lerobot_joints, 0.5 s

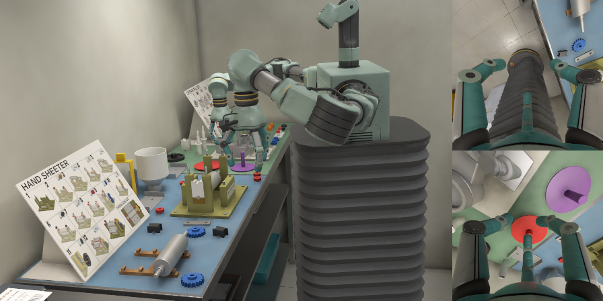R joints 93 71 -98 95 -122 102 87, 455 -465 103, -1 -1 -100, 9 100 -1, 41, tips 0 -36 146, 21 12 147, -21 13 146. L joints 112 72 -85 124 -121 137 -7, 348 361 268, -1 0 -100, 98 -17 -1, 82, tips 0 49 147, 42 -24 147, -42 -25 147. Torso joints 388. Base. Camera 353 1621 669, 4 -96 -28, -100 -2 -7
{"right_j1.pos": 92.7, "right_j2.pos": 71.4, "right_j3.pos": -97.8, "right_j4.pos": 95.5, "right_j5.pos": -121.7, "right_j6.pos": 102.3, "right_j7.pos": 87.2, "right_grip.pos": 29, "right_thumb_x.pos": 0.0, "right_thumb_y.pos": -36.2, "right_thumb_z.pos": 146.3, "right_index_x.pos": 21.4, "right_index_y.pos": 12.2, "right_index_z.pos": 146.9, "right_middle_x.pos": -21.2, "right_middle_y.pos": 12.7, "right_middle_z.pos": 146.3, "left_j1.pos": 111.5, "left_j2.pos": 72.2, "left_j3.pos": -85.0, "left_j4.pos": 123.7, "left_j5.pos": -121.2, "left_j6.pos": 136.8, "left_j7.pos": -6.8, "left_grip.pos": 57, "left_thumb_x.pos": 0.0, "left_thumb_y.pos": 49.2, "left_thumb_z.pos": 146.7, "left_index_x.pos": 42.3, "left_index_y.pos": -24.3, "left_index_z.pos": 146.7, "left_middle_x.pos": -41.8, "left_middle_y.pos": -24.6, "left_middle_z.pos": 146.8, "t1.pos": 387.9, "forward.pos": 0.0, "left.pos": 0.0, "turn_left.pos": 0.0}

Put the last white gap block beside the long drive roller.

{"right_j1.pos": 92.7, "right_j2.pos": 71.1, "right_j3.pos": -97.8, "right_j4.pos": 95.2, "right_j5.pos": -121.6, "right_j6.pos": 102.3, "right_j7.pos": 87.2, "right_grip.pos": 29, "right_thumb_x.pos": 0.0, "right_thumb_y.pos": -36.0, "right_thumb_z.pos": 146.3, "right_index_x.pos": 21.3, "right_index_y.pos": 12.1, "right_index_z.pos": 146.9, "right_middle_x.pos": -21.8, "right_middle_y.pos": 13.2, "right_middle_z.pos": 146.4, "left_j1.pos": 111.4, "left_j2.pos": 72.1, "left_j3.pos": -85.1, "left_j4.pos": 123.4, "left_j5.pos": -121.3, "left_j6.pos": 136.7, "left_j7.pos": -6.9, "left_grip.pos": 58, "left_thumb_x.pos": 0.0, "left_thumb_y.pos": 49.5, "left_thumb_z.pos": 146.5, "left_index_x.pos": 42.4, "left_index_y.pos": -24.2, "left_index_z.pos": 146.7, "left_middle_x.pos": -42.0, "left_middle_y.pos": -25.0, "left_middle_z.pos": 146.9, "t1.pos": 388.0, "forward.pos": -51.3, "left.pos": -105.3, "turn_left.pos": 9.3}
